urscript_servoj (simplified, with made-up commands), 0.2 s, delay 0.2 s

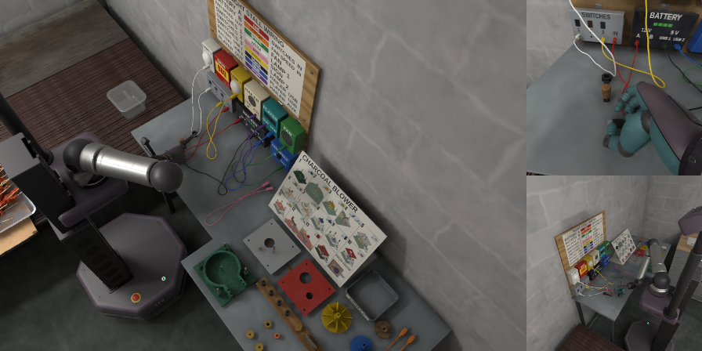R joints 60 75 31 136 -30 -44 -10, 383 36 16, 14 54 -83, 98 -17 6, 11, tips 18 28 106, 17 66 108, 6 44 74, -10 40 66, -21 39 60. Torso joints 754. Base. Camera 27 -1000 1634, 32 39 -87, 79 -61 1
servoj([1.0537, 1.3066, 0.5358, 2.3815, -0.5174, -0.7718, -0.1733])
rq_move(225)
set_thumb([0.018, 0.028, 0.106])
set_index([0.017, 0.066, 0.108])
set_middle([0.006, 0.044, 0.074])
set_ring([-0.010, 0.040, 0.066])
set_little([-0.021, 0.039, 0.060])
set_torso([0.754])
set_base([0.000, 0.000, 0.0000])

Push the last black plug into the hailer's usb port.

servoj([1.0662, 1.3466, 0.5089, 2.3311, -0.6166, -0.7095, -0.1658])
set_base([0.000, 0.000, 0.0004])
